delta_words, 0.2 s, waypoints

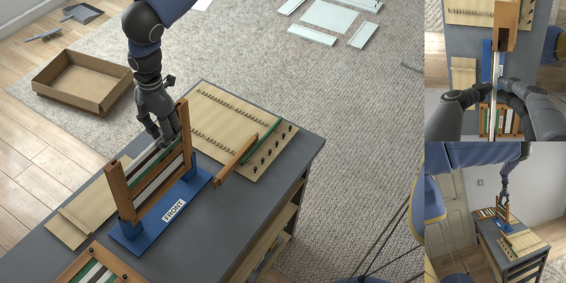R -161 891 776, 2 100 -4, 80 -5 -60, 8, tips 0 -17 176, 15 14 178, -15 14 178. Base. Camera 1189, -2 76 65, 100 2 0

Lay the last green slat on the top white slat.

R right 0 open 10t500494500i500506500m500506500 B500500500
